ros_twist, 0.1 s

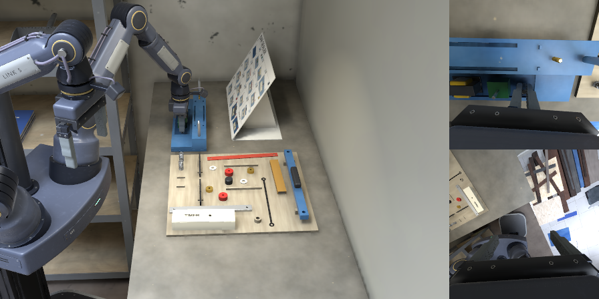R 380 -230 520, 0 0 -100, 0 -100 0, 110. L 229 602 42, 0 0 -100, 29 -96 0, 9. Base. Camera 934 -1013 1138, -26 78 -56, 95 32 0

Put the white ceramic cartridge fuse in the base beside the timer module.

right_twist: {linear: {x: 0.000, y: 0.000, z: 0.000}, angular: {x: 0.00, y: 0.00, z: 0.00}}
right_gripper: {position: 0.110}
left_twist: {linear: {x: 0.000, y: 0.000, z: 0.000}, angular: {x: 0.00, y: 0.00, z: 0.00}}
left_gripper: {position: 0.024}
cmd_vel: {linear: {x: 0.000, y: 0.000}, angular: {z: 0.00}}
